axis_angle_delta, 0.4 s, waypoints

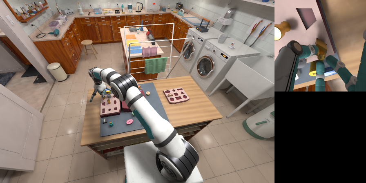R 668 367 102, 0 2 -100, 97 26 0, 23, tips 0 -20 146, 108 -35 133, 12 16 147, -12 16 147, -109 -36 133. Base. Camera 20 175 839, 64 -13 -76, -19 -98 0

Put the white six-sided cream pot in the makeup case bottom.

position: 1.5 -2.4 2.2; rotation: -0.01 -0.03 1.00 25.2; gripper: 4.5; thumb: 0.0 -1.2 0.0; index: 0.4 -0.1 -0.4; middle: 0.7 0.9 0.0; ring: -0.7 1.0 0.0; little: -0.4 -0.1 -0.3
base: 0.0 0.0 0.0
